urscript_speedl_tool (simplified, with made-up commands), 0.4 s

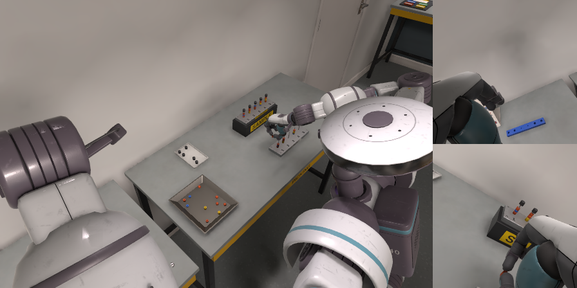R 270 1043 1130, -5 100 7, -59 -9 80, 0, tips 24 45 133, 27 70 136, 9 55 81. L -280 455 304, 0 100 0, 83 0 -56, 119, tips 21 14 152, 30 -130 154, 6 -130 154. Base. Camera 1130, -1 70 72, 100 2 0

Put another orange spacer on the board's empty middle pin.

right: speedl(in_tool([-0.211, -0.023, 0.005, 0.00, -0.01, 0.09]), a=5)
right: rq_move(255)
right: set_thumb([0.000, 0.000, 0.000])
right: set_index([0.000, 0.000, 0.000])
right: set_middle([0.000, 0.000, -0.003])
left: speedl(in_tool([0.000, 0.000, 0.000, 0.00, 0.00, 0.00]), a=5)
left: rq_move(0)
left: set_thumb([0.000, 0.000, 0.000])
left: set_index([0.000, 0.000, 0.000])
left: set_middle([0.000, 0.000, 0.000])
set_base([0.000, 0.000, 0.000])
